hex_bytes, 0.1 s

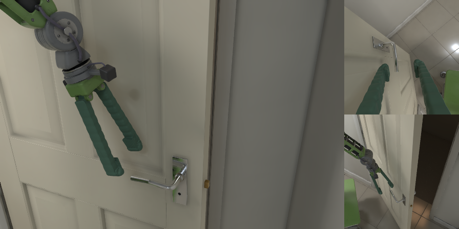R -118 452 698, 34 94 4, -41 18 -89, 70. Camera 1565, 0 44 90, 100 1 0

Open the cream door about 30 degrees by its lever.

7FD80B7E280080080080C
